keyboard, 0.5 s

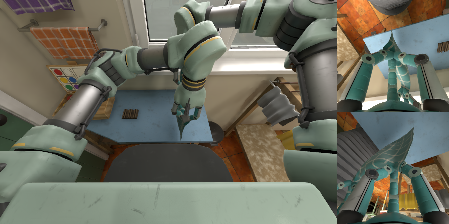R 64 355 395, 0 98 -21, 88 10 46, 0, tips 0 -3 147, 9 3 149, -5 6 149. L 64 350 232, 0 100 -1, -96 -1 -26, 1, tips 0 10 144, 7 -1 144, -6 -4 144. Base. Head 0 54. Camera 619, 0 82 58, 100 0 0

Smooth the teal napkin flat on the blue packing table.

R> d1 f13 w13 z21 L> d1 f2 w13 x1
